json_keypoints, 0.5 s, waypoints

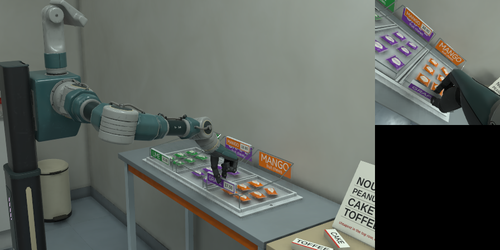R 462 -420 85, 1 0 -100, 100 2 1, 1, tips 15 32 125, 17 53 126, 6 44 69, -10 40 62, -21 40 56. Base. Camera -481 -1747 713, 50 82 -26, 85 -52 -1
{"arm": {"points": [461.8, -420.0, 205.3, 452.0, -420.0, 85.3, 472.9, -419.6, 85.4], "thumb": [15.2, 32.3, 124.8], "index": [16.8, 52.7, 125.9], "middle": [6.4, 43.8, 69.2], "ring": [-10.0, 40.4, 61.5], "little": [-21.0, 40.3, 55.9]}, "base": [0.0, 0.0, 0.000]}

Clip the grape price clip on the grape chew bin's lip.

{"arm": {"points": [460.5, -234.2, 221.8, 450.4, -233.5, 101.9, 470.4, -233.0, 101.8], "thumb": [15.8, 39.2, 123.0], "index": [17.3, 50.4, 124.0], "middle": [6.4, 43.7, 69.8], "ring": [-10.1, 40.4, 61.1], "little": [-20.5, 40.3, 56.0]}, "base": [-0.1, -0.1, 0.000]}
